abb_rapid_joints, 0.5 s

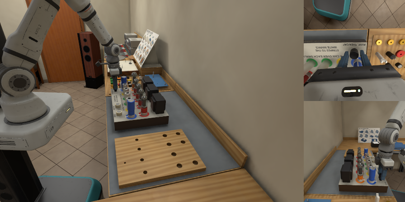R joints -51 30 116 0 35 -148, 358 367 98, 0 0 -100, -33 94 0, 36. Torso joints 507. Base. Camera 589 -606 532, 0 88 -48, 100 2 3
MoveAbsJ [-51.0,30.0,115.6,-0.4,34.6,-148.0], vmax, fine, tool0;
g_MoveTo 35.9;
Set_torso [506.8];
Set_base [0.0,0.0,0.0];

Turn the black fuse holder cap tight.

MoveAbsJ [-51.0,29.9,115.6,-0.5,34.8,-165.2], vmax, fine, tool0;
